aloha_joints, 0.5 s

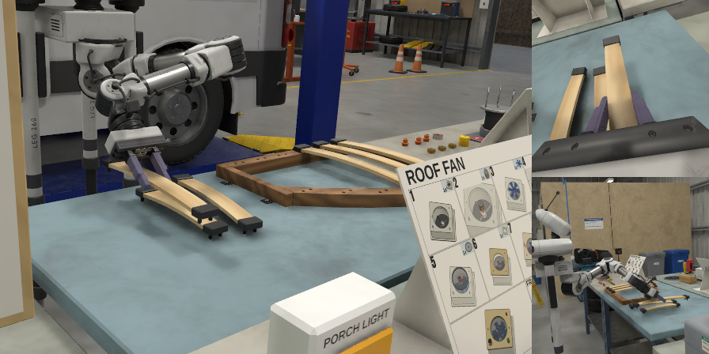R joints -39 105 94 128 134 79 -98, 762 -162 85, 79 -2 -61, -2 -100 0, 38. Torso joints 541. Base. Camera 1738 -782 479, -69 65 -31, 67 74 6
[-0.682, 1.838, 1.643, 2.229, 2.334, 1.382, -1.707, 0.34, 0.541, 0.000, 0.000, 0.000]

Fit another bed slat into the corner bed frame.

[-1.061, 1.845, 1.615, 2.309, 2.337, 1.151, -1.526, 0.25, 0.541, 0.000, 0.000, 0.000]
